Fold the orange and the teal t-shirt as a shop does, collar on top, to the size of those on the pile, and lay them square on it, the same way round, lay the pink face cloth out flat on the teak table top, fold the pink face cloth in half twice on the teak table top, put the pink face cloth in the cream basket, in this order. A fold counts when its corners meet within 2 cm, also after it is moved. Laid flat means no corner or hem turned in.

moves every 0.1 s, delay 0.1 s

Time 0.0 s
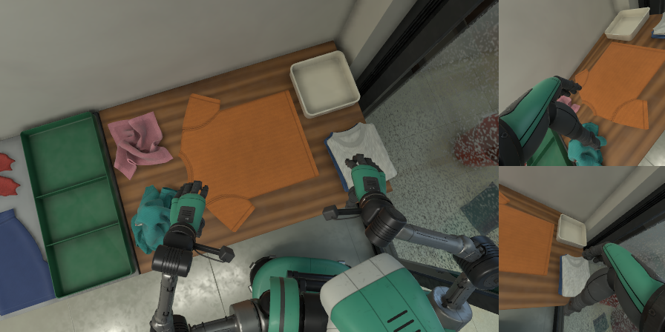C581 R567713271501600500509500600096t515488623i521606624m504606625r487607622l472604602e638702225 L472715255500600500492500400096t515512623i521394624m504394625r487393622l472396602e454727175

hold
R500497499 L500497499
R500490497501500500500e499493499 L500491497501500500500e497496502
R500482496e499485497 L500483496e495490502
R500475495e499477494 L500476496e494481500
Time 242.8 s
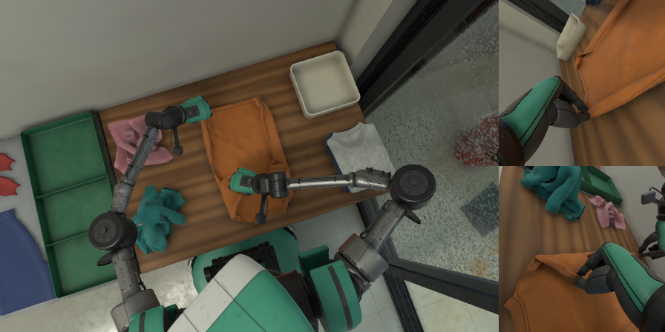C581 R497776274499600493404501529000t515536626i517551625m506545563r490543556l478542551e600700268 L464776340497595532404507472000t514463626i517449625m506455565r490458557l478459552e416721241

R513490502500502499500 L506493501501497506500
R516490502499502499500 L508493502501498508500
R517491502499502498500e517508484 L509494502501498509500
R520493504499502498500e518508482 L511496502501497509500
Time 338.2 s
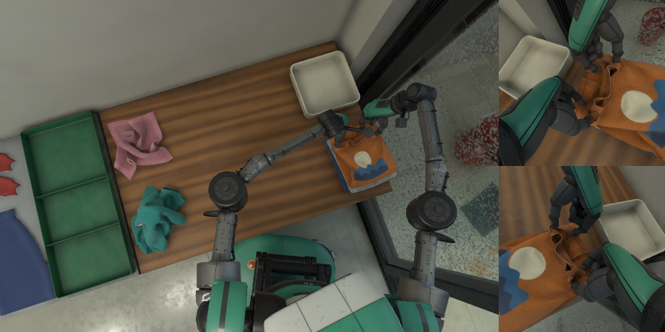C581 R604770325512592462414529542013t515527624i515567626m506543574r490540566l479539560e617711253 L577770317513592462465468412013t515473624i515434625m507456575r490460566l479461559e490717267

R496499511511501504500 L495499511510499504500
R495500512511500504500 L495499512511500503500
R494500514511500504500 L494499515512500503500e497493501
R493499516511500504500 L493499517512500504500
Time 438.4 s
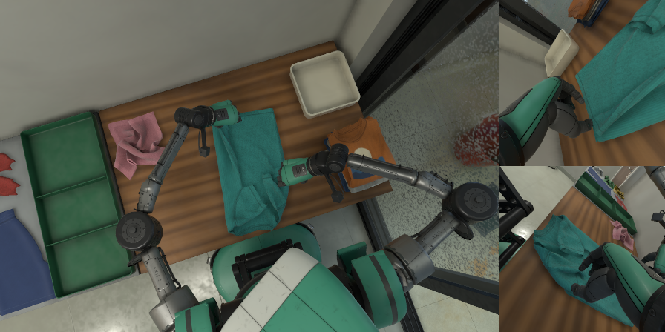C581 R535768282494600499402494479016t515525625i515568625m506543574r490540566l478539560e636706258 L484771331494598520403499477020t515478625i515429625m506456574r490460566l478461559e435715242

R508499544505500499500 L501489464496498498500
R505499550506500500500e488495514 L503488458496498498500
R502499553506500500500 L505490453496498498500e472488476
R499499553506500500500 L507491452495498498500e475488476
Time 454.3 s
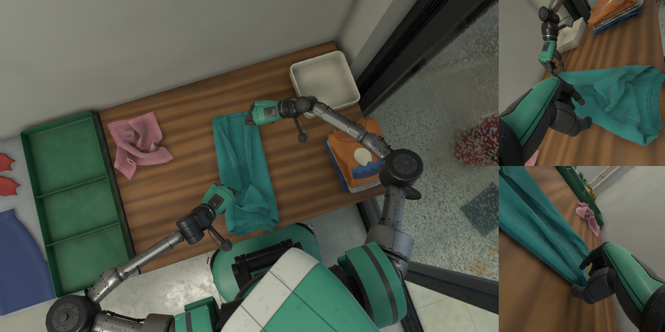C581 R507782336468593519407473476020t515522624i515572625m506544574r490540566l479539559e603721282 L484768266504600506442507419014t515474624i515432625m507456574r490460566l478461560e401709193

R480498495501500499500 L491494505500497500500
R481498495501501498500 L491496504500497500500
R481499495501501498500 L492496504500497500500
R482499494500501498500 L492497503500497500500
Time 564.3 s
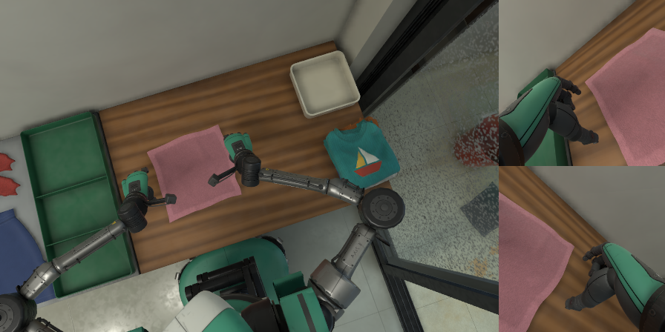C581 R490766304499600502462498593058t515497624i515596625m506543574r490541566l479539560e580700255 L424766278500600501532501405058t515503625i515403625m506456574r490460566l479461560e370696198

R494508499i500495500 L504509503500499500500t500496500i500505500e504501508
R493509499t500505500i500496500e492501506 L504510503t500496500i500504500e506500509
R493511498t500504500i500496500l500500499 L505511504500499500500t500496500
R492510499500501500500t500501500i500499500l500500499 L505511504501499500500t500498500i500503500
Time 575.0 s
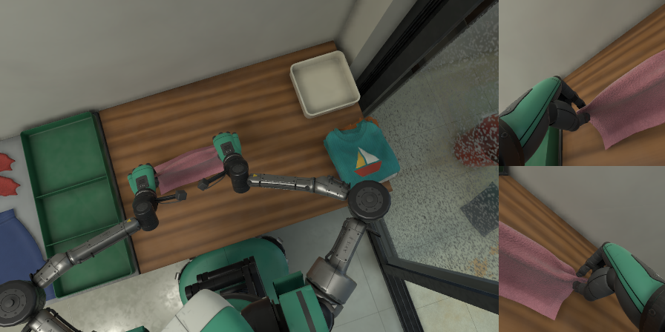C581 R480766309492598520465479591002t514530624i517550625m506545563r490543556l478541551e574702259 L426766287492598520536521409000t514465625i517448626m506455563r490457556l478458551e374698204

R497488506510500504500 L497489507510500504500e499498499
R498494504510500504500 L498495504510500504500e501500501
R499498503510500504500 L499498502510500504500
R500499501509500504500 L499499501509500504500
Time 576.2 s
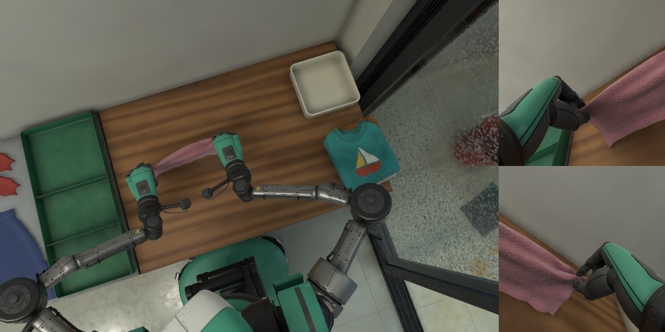C581 R478760313480585549469447579001t514532624i517551625m506545563r490543556l478541551e577708258 L424760291481585549531553421000t514465625i517448626m506455563r490457556l478458551e374701204

L500500500
hold
hold
hold
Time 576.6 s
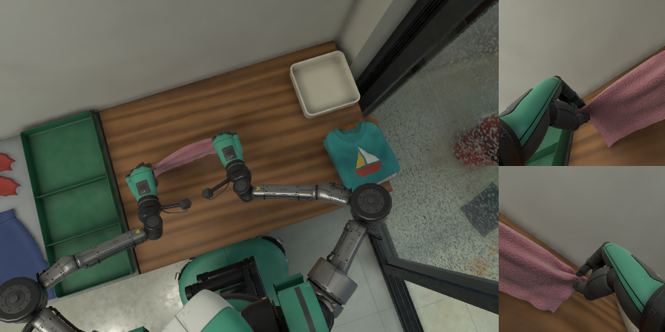C581 R478760313480585549469447579001t514532624i517551625m506545563r490543556l478541551e577708258 L424760292481585549531553421000t514465625i517448626m506455563r490457556l478458551e374701205

hold
hold
hold
hold
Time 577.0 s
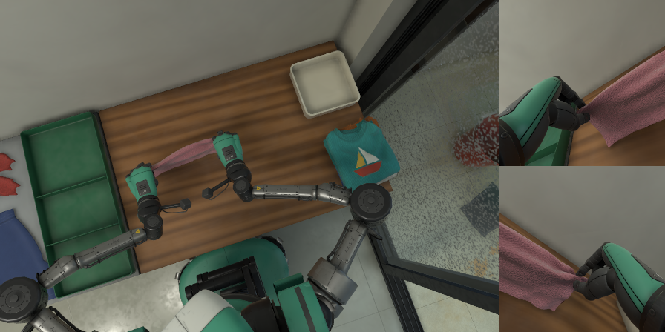C581 R478760313480585549469447579001t514532624i517551625m506545563r490543556l478541551e577708258 L424760292481585549531553421000t514465625i517448626m506455563r490457556l478458551e374701205

hold
hold
hold
hold
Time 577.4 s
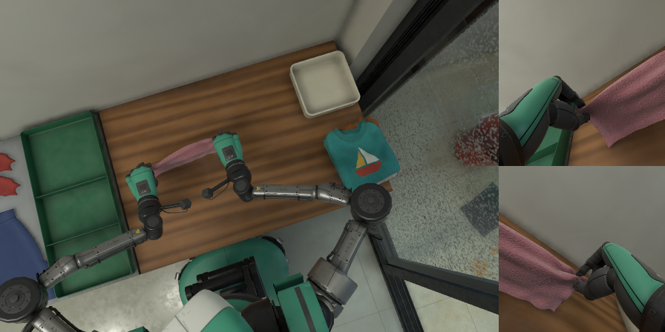C581 R478760313480585549469447579001t514532624i517551625m506545563r490543556l478541551e577708258 L424760292481585549531553421000t514465625i517448626m506455563r490457556l478458551e374701205

hold
R502500497501500500500 L501500497
R503500493 L502500493501500500500
R504501490501501500500 L504501490e500499500
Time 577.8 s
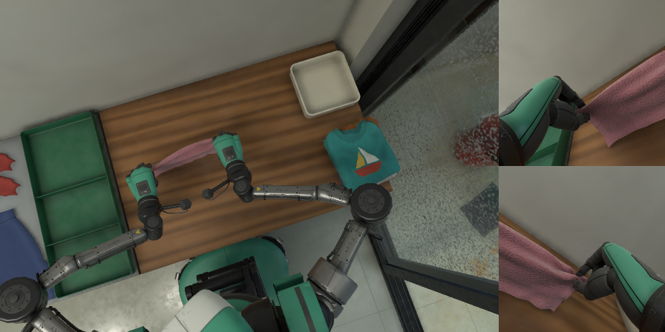C581 R479760313480585550469447579001t514532624i517551625m506545563r490543556l478541551e577708258 L424760291481585550531553421000t514465625i517448626m506455563r490457556l478458551e374701204

R504501489502500501500 L504502488501500501500
R505503488 L504503488501500501500
R505504487502500501500e504501497 L505504487502500501500
R506505486 L506505486
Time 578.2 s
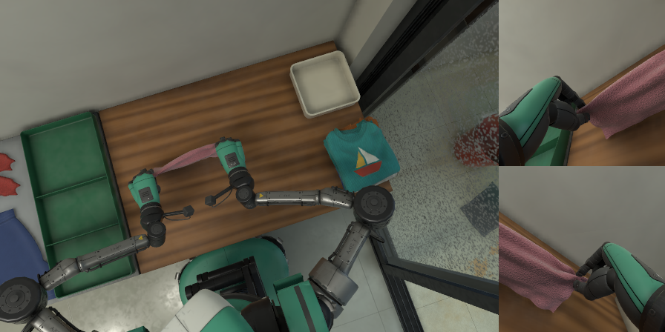C581 R481761308480583551469445578001t514532624i517551625m506545563r490543556l478541551e580709256 L426761287480584551530555422000t514465625i517448626m506455563r490457556l478458551e374701204

R505506485 L506506485
R506508485 L506508485
R506510485 L506510485e501505502
R506511485 L506511485e502505503
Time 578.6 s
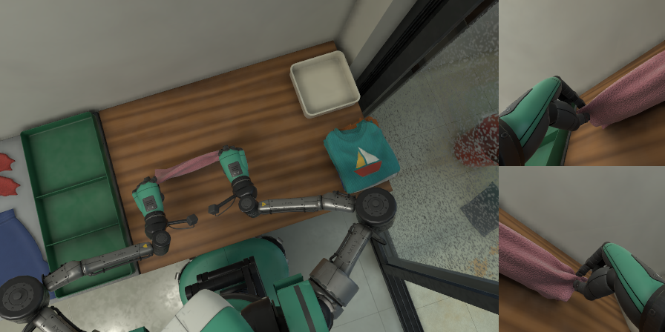C581 R483764302479583552470444577001t514532624i517551625m506545563r490543556l478541551e581710255 L428764281480583552530556423000t514465625i517448626m506455563r490457556l478458551e373703204

R506512485 L506512484e504507504
R506513485 L506514484e503509504
R506514485 L506514485e503509504
R506515486 L505514486
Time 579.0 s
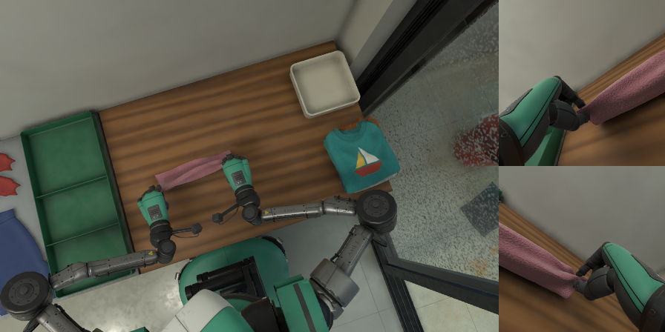C581 R485769296479583552470444577001t514532624i517551625m506545563r490543556l478541551e583713254 L431769275480583552530556423000t514465625i517448626m506455563r490457556l478458551e374706206

R505514486 L505514487
R505514487 L504514488
R505513488 L504513488
R504512490 L504512489
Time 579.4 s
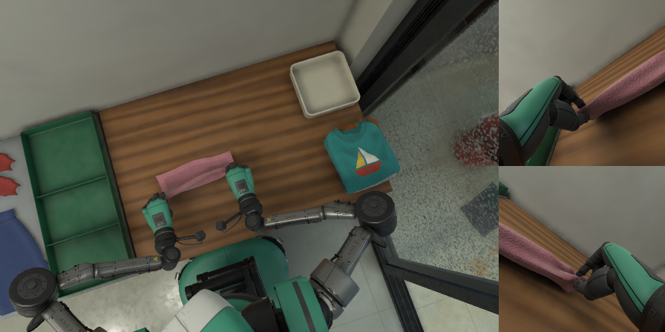C581 R487775291480583552470444577001t514532624i517551625m506545563r490543556l478541551e584716253 L432775270480583552530556423000t514465625i517448626m506455563r490457556l478458551e375710207

R504511491 L504511491
R503510493 L503510492e501515498
R503509493 L503509493e499516496
R502508494 L502508494e499515495
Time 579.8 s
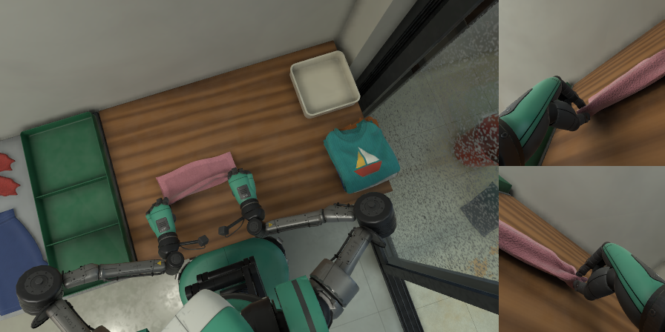C581 R489779288480583552470444577001t514532624i517551625m506545563r490543556l478541551e584718252 L434780266480583552530556423000t514465625i517448626m506455563r490457556l478458551e376715207

R502507495 L501506496e500512496
L500504497
hold
R500499500 L500500500
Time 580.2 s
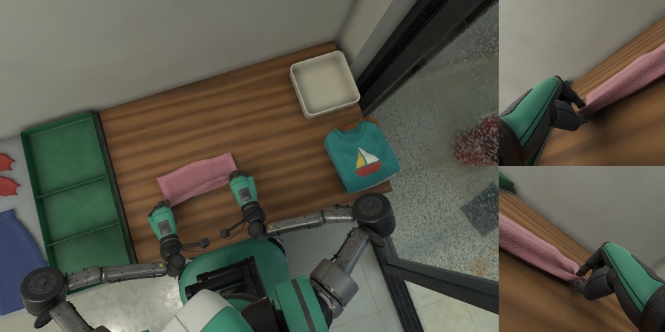C581 R489782286480583552470444577001t514532624i517551625m506545563r490543556l478541551e584720252 L434782264480583552530556423000t514465625i517448626m506455563r490457556l478458551e376720206

hold
hold
Rt502513496i503485494m500500501l500500501 Lt502485495i502515494m500500501r499500500
R500499500t502506498i501497498m500499505r500498503l501499503 L500499500t501494498i500504498m500501505r500501502l501501503
Rt500499500i498510500m500501507r500497506l501498507 Lt501504499i499491499m500502508r500502507l501502507
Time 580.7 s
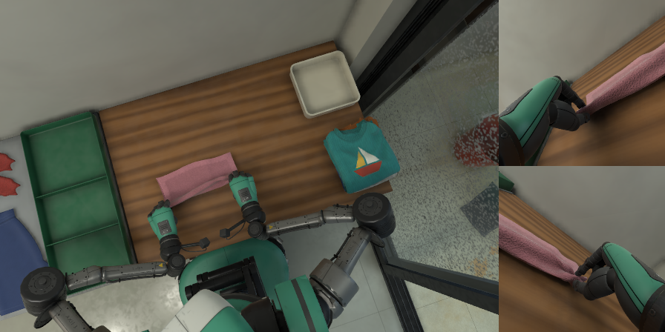C581 R489782286480583552470444577001t516531624i522551626m506545563r490543556l478541551e584719252 L434782264480583552530556423000t514465625i516447626m506455563r490457556l478458551e376720206

Rt499496500i494515500m500499510r500498509l500498504 Lt502508500i499487500m500500506r500502505l500502505
Rt500495501i496514499l500499502 L500499499t502509500i499486499m500499504r500501503
Rt500496500i495510498r500500504l500500502 Li499491500m500499503r500500502l500500502
Rt500499500i498503499m500500501 Lt500502500i500498500r500500502
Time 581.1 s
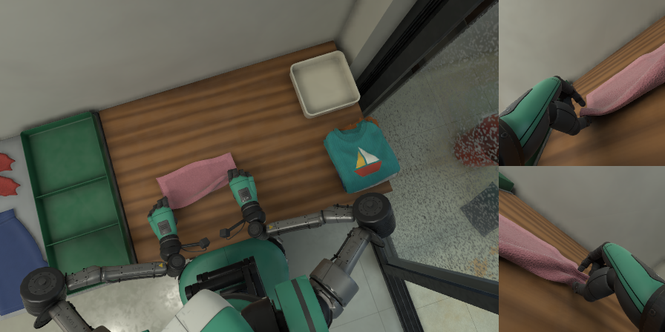C581 R489781286480583552470444577012t515527625i516566625m506543574r490540565l478539556e584719252 L434782264480583552530556423012t515472624i515434625m507456571r490459562l478461557e376720206

Ri499499501 Li500501500m500500502r500500502
Ri500498501l501500502 Lr500500502l501500501
Lm500501501r500500502
Lm500501501l500500501
hold
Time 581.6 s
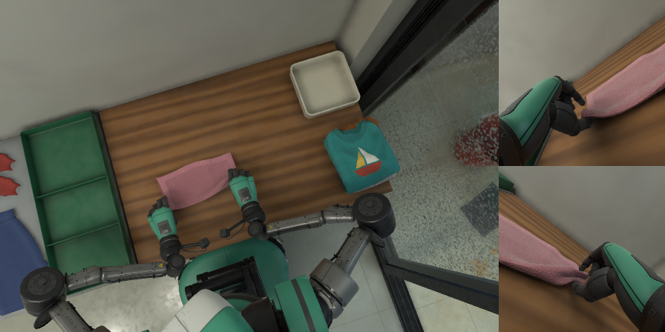C581 R489781286480583552470444577013t515527624i515567626m506543574r490540566l479539559e584719252 L434782264480583552530556423013t515473624i515434625m507456574r490459565l479461559e376720206

hold
R505499501 L496500498
R510499501 L492500495e492503488
R515499502 L487499493e488506480
R516500502 L486499492e487504479
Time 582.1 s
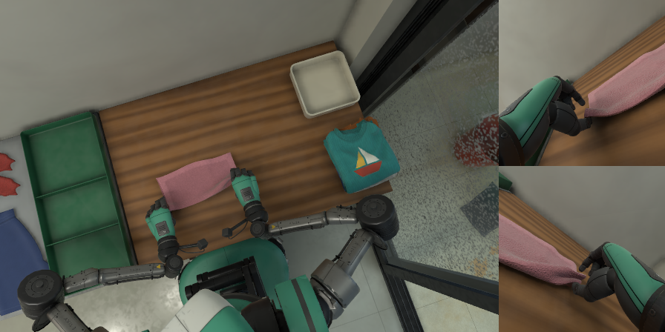C581 R492781287480583552470444577013t515527624i515567626m506543574r490540566l479539559e586719250 L432782263480583552530556423013t515473624i515434625m507457574r490459566l478461560e374720204

R516500504 L485499494e487503477
R516499505e516498483 L485499494e487503475
R515497506498500499500 L484497495498500499500
R514495506495500497500 L485494497495500498500
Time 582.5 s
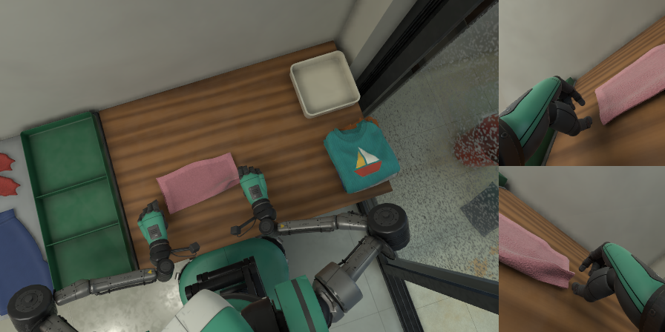C581 R498781288480583552470444577013t515527624i515567626m506543574r490540566l479539559e592717245 L426782261480583552530555422013t515473624i515434625m507457574r490459566l478461560e369721194

R511490509493500497500 L485489500493500497500
R510486510491500497500 L486486502492500496500
R508483511491500497500 L487484504491500496500
R506482510491500496500 L489482504491500496500
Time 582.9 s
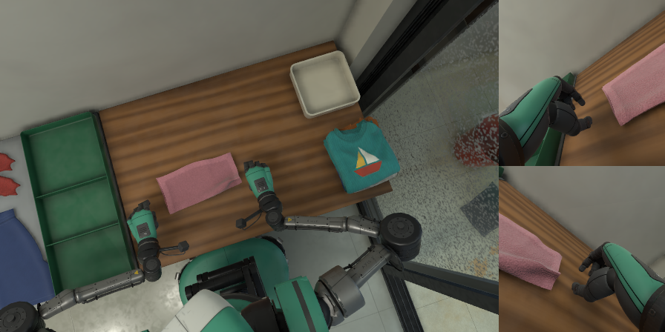C581 R503777291483589543468454583013t515527624i515567626m506543574r490540566l479539559e597714239 L420778260483589543532546417013t515473624i515434625m507457574r490459566l478461560e364716186

R504483509491500496500 L490483505491500497500
R503485508491500496500 L492484505491500497500
R503486508492500497500 L493485505492500497500
R502486508492500497500 L494485504493500497500
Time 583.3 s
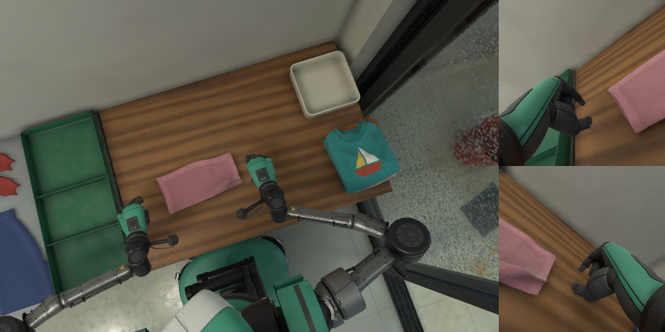C581 R505771294488594532466466588013t515527624i515567626m506543574r490540566l479539559e599710236 L417771262488594531534534412013t515473624i515434625m507457574r490459566l478461560e362710180

R501486506493500497500 L495487504493500497500
R499487505494500497500 L496487505494500498500
R499490504495500498500 L497489504495500498500e500489500
R499491504495500499500 L498491503496500498500
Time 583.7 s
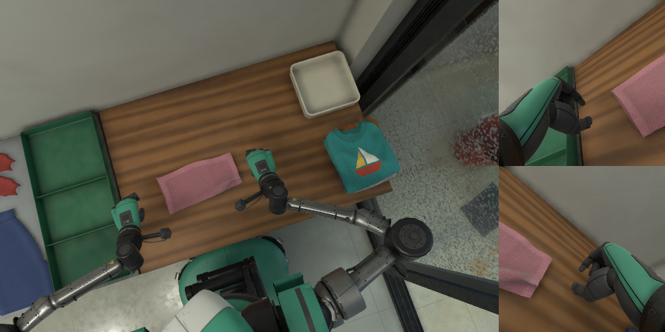C581 R505766297491597523464475590013t515527624i515567626m506543574r490540566l479539559e598708237 L415766263491597523535524410013t515473624i515434625m507457574r490459566l478461560e361707178

R500495502 L499495502497500499500
hold
hold
hold
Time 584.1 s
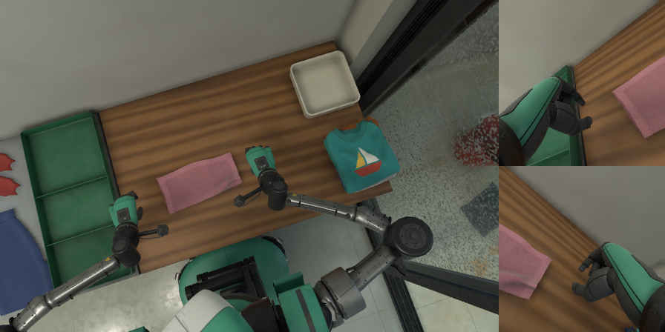C581 R505764297492598520464479591013t515527624i515567626m506543574r490540566l479539559e598707238 L415765264492598519535521409013t515473624i515434625m507457574r490459566l478461560e361704179

R498500498499500499500 L503499502500502500500t500506500i500494500
R496500497 L505498504499505500500t500512500i500488500
R495500496498500499500 L507497507499507500500t500516500i500483500
R495501496 L507497508498508499500t500518500i500482500
R494501495498499499500 L508497509498509499500t500514500i500486500
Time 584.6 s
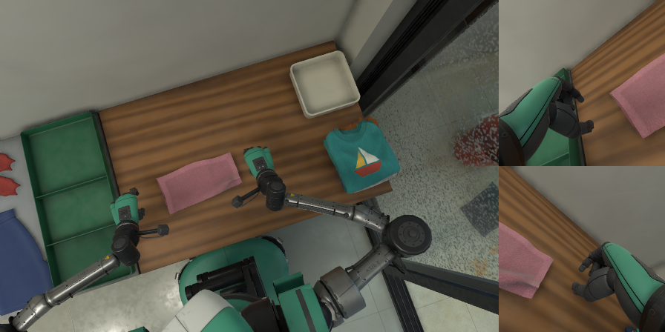C581 R504764296493598518464481591013t515527624i515567626m506543574r490540566l479539559e597707239 L416764265493598519530520407029t515484625i515422625m507457574r490459566l478461560e362704179

R493502494497499499500 L509497509498509499500
R493502494497499499500 L510497509498510500500
R493502494497499499500 L510497511498511500500
R493503494497499499500e493494508 L510497512498512499500
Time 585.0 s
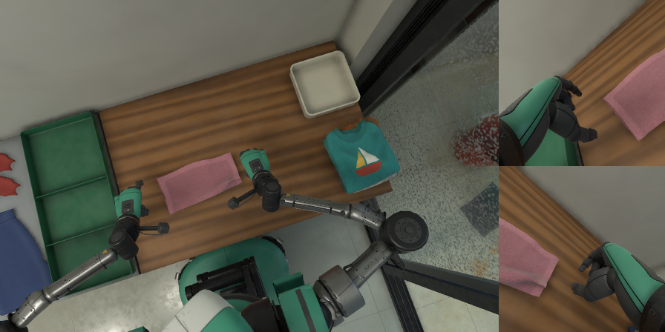C581 R501765294494599515463484591013t515527624i515567626m506543574r490540566l479539559e595707242 L420763269496599516518516403050t515497625i515409625m507457574r490459566l478461560e362703182

R492503494497499499500e493496508 L511497512498512499500
R493503494497499498500e493497508 L512498512498513499500
R493504493496499498500 L512498512498514500500
R493504494496499499500 L512499513498515500500
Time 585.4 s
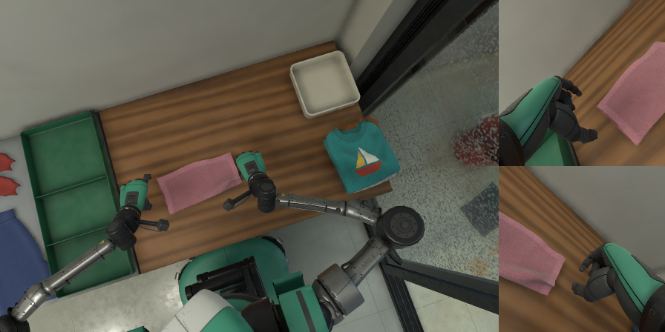C581 R498766291496599510461489592013t515527624i515567626m506543574r490540566l479539559e592705245 L425762274499599513501513401050t515498625i515408625m507457574r490459566l478461560e364701185

R493504495497500499500 L513499514498516500500
R493505495498500499500 L513499514498518500500e506491513
R493506494498500499500 L513500514498519500500
R493506494498500499500 L513500515499520500500
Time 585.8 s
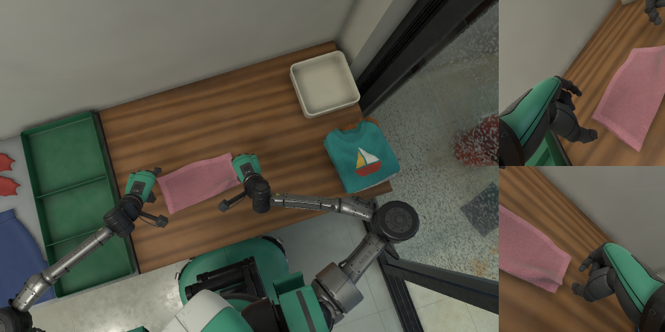C581 R495768289498600506461493592013t515527624i515567626m506543574r490540566l479539559e590705248 L430762279501600509479509403050t515498625i515408625m507457574r490459566l478461560e366699190

R494506495498500499500 L514501515499520500500
R494507495498500499500 L513501514499520501500
R495508496498500499500 L512501513498520501500
R496508496498500499500 L511501512498520501500
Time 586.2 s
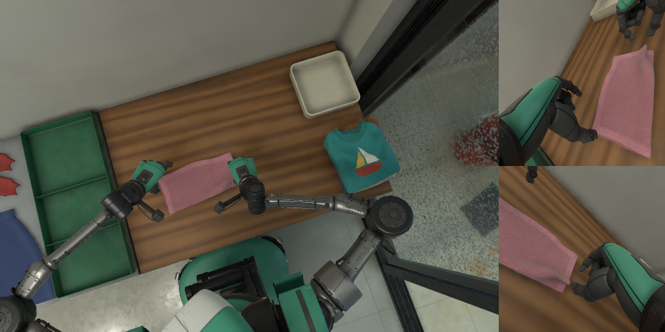C581 R493771287499600503461497592013t515527624i515567626m506543574r490540566l479539559e587705251 L435763285502600506453506412050t515498625i515408625m507457574r490459566l478461560e369698197

R498508497498500500500 L510502511498519501500
R498508498 L510501509500518500500
R499507499499500500500 L510501507500517500500
R500507500 L508501506500515500500
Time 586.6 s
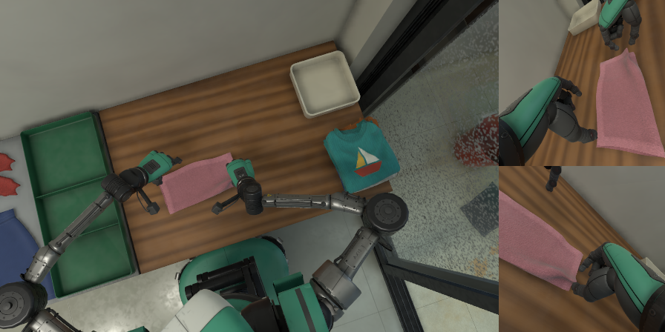C581 R492775286499600501461499592013t515527624i515567626m506543574r490540566l479539559e585706252 L440763289502600502431503427050t515498625i515408625m507457574r490459566l478461560e373701204

R500507500 L507501506500514501500
R500508499 L507501506500513501500e509505511
R500507499 L506501505500512501500e509504511
R500507499 L505501504500511500500e508504509
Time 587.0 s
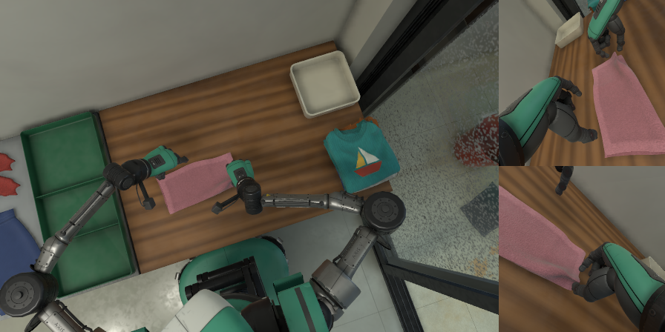C581 R492778286500600500461500592013t515527624i515567626m506543574r490540566l479539559e584707253 L443764291502600501418503443050t515498625i515408625m507457574r490459566l478461560e377705209

R500506499 L505501503500510500500e508506509
R500506500 L504500503500509500500
R500506500 L504501502500508501500
R500505500 L503500502500508501500
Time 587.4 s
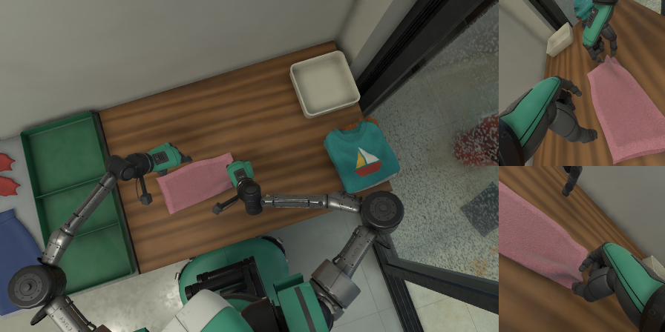C581 R492780285500600500461500592013t515527624i515567626m506543574r490540566l479539559e584708253 L445764293502600501411502455050t515498625i515408625m507457574r490459566l478461560e380707212

R500503500 L503500502500507500500
R500502500 L501500501500504500500
hold
R500500499
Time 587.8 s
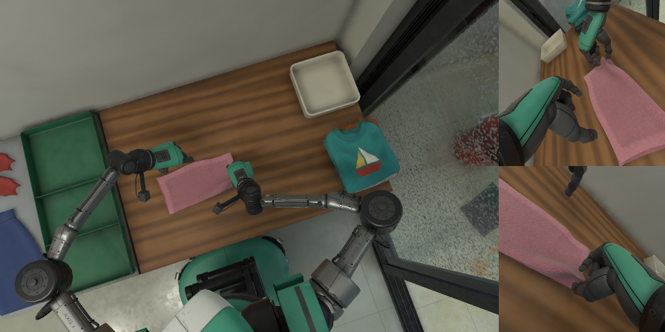C581 R492782286500600500461500592013t515527624i515567626m506543574r490540566l479539559e583709253 L446765294502600500407502464050t515498625i515408625m507457574r490459566l478461560e382708214

hold
hold
Rt500505500i501494500
hold
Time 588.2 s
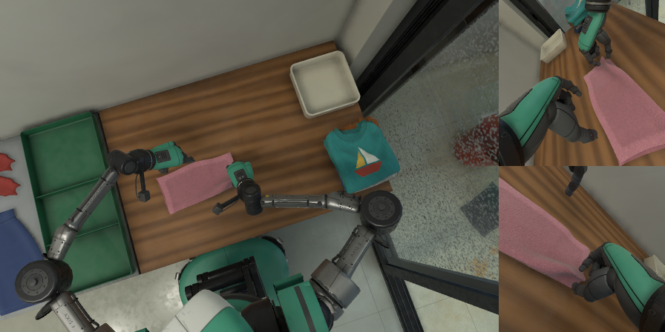C581 R492782285500600500461500592013t515527624i515567626m506543574r490540566l479539559e583709253 L446765294501600501407501464050t515498625i515408625m507457574r490459566l478461560e382708214

Ri501494500
Rt500504500i500494500
Rt500504500i500495500
Rt500504500i501494500
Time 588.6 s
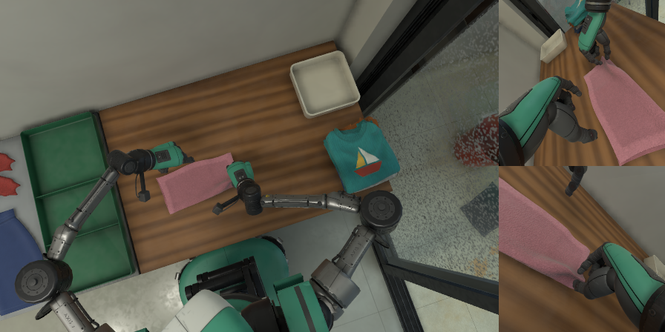C581 R492782285500600500461500592003t515533624i516559626m506543574r490540566l479539559e583709253 L446764294501600501407501464050t515498625i515408625m507457574r490459566l478461560e382708214

Rt500504500i501494500
Rt500505500i501494500
Rt500505500i501493499
Rt500506500i501492498
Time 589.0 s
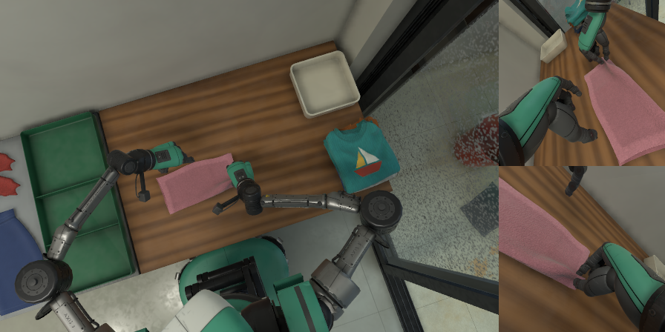C581 R492782285500600500461500592000t515536625i517554626m506543574r490540566l479539559e583709253 L446764294501600501407501464050t515498625i515408625m507457574r490459566l478461560e382708214

Rt500504499i500496499
Rt500509497i501490497m500500499r500500499l500500499
Rt501513495i502486495m500500497r500500497l500500497
Rt501516495i503484494
Rm500500497r500500497l501500497
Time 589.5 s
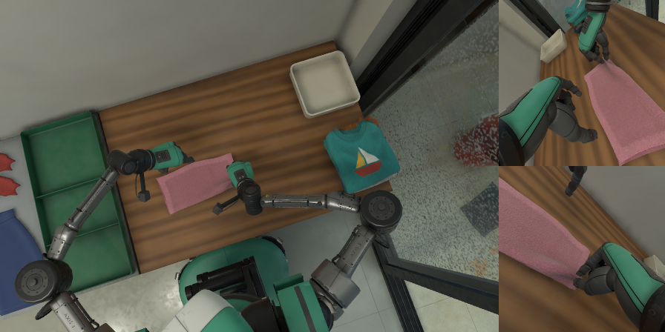C581 R492782285500600500461500592000t515536625i516553626m506543573r490540565l479539558e583709253 L446764294501600501407501464050t515498625i515408625m507457574r490459566l478461560e382708214

Rm500500497r500500497l501501498
Rm500500497l501501498
Rm500500497r500500497l500500498
Rm500500497l500500498
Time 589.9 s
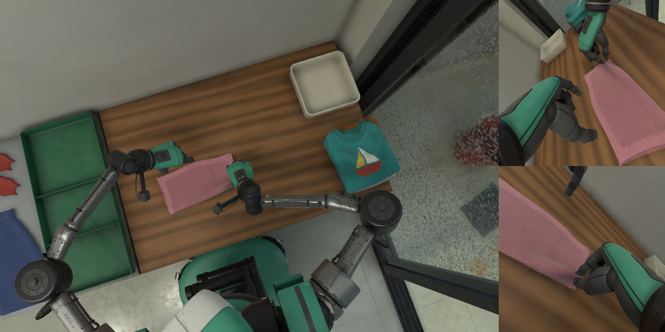C581 R492782285500600500461500592000t516537625i517553626m506543569r490540561l479540555e583709253 L446764294501600501407501464050t515498625i515408625m507457574r490459566l478461560e382708214

Rm500500497r500501497l500500498
Rm500500497l500501498
Rm500500497r500501498
Rm500501498r500501498l500501499
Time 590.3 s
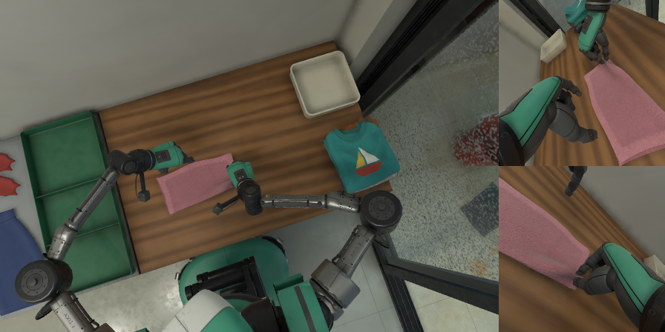C581 R492782285500600500461500592000t516537625i517553626m506544565r490541558l479540552e583709253 L446764294501600501407501464050t515498625i515408625m507457574r490459566l478461560e382708214

Rm500501498l500501499
Rm500501499r499501499
Rr499501499
Rr499502499
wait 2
R500497499499500499500
R500494499498500499500
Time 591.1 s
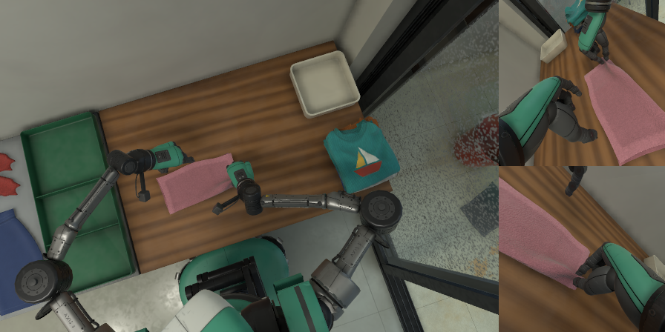C581 R492782285500600500461500592000t516537625i517553626m506545563r489543556l478542551e583709253 L446764294501600501407501464050t515498625i515408625m507457574r490459566l478461560e382708214

R500491498497500499500e499492501
R501490498497500499500
R501490498496500498500
R501492498495500498500
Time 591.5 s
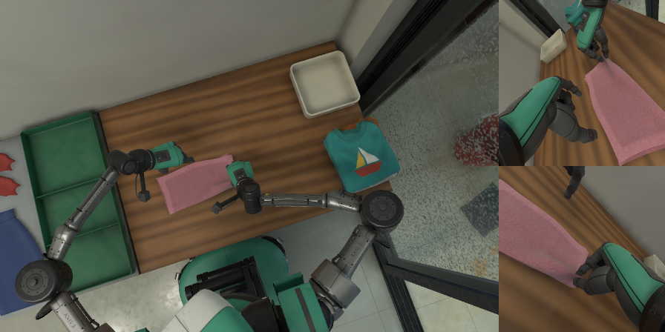C581 R492779285501600497461503592000t516537625i518553626m506545563r489543556l478542551e583707253 L446765294501600500407501464050t515498625i515408625m507457574r490459566l478461560e382708214

R500493498495499498500
R500495497496499498500
R501496497496500498500
R501498498497500498500
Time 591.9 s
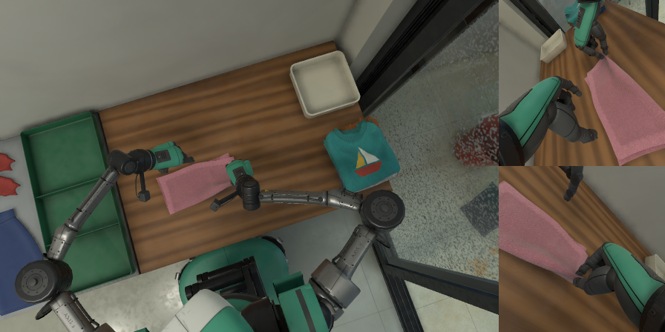C581 R492777284504599490460510591000t516537625i518553626m506545563r489543556l478542551e583705254 L446764294501600501407501464050t515498625i515408625m507457574r490459566l478461560e382708214

R500498499498500499500
hold
hold
hold
